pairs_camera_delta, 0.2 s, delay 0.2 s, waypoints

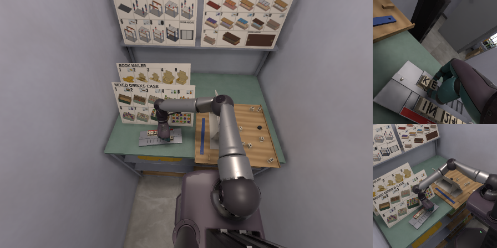R -121 93 891, -2 50 86, 13 86 -49, 10, tips 16 29 124, 15 62 125, 7 45 62, -10 43 56, -22 42 51. Base. Head 3 57. Camera 842, 0 -54 -84

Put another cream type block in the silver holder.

position x=+0 y=+0 z=+1 rotation rx=-2.9 ry=+0.4 rz=-0.2 grip=-10 thumb thumb_x=+0 thumb_y=+18 thumb_z=-5 index index_x=+3 index_y=-17 index_z=-6 middle middle_x=+0 middle_y=+0 middle_z=+0 ring ring_x=+0 ring_y=+0 ring_z=+0 little little_x=+0 little_y=+0 little_z=+0 | base forward=+0 left=+0 turn_left=+0.0
